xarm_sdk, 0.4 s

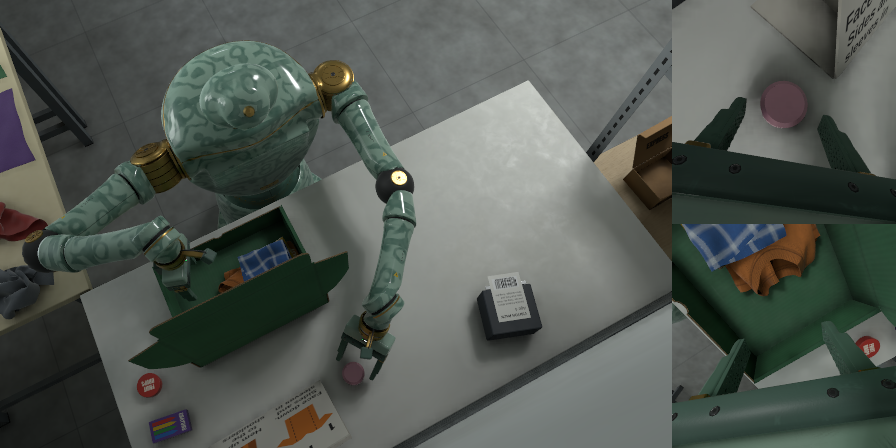R 428 -278 980, 12 0 -99, 94 -32 11, 80. L 758 -24 839, 32 -50 -81, -84 -54 -1, 80. Base. Camera 930 -97 2210, -35 13 -93, 46 89 -5
right.set_servo_cartesian([427.9, -277.6, 980.4, 173.6, -2.0, 71.2])
right.set_gripper_position(619)
left.set_servo_cartesian([758.0, -23.9, 838.6, -179.5, -36.3, -57.7])
left.set_gripper_position(617)
base.move(0.0, 0.0, 0.0)

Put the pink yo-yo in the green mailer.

right.set_servo_cartesian([427.7, -277.4, 980.5, 173.6, -2.0, 71.2])
left.set_servo_cartesian([763.8, -33.6, 823.2, -179.3, -36.8, -57.8])
left.set_gripper_position(586)
base.move(0.0, 0.1, 0.0)
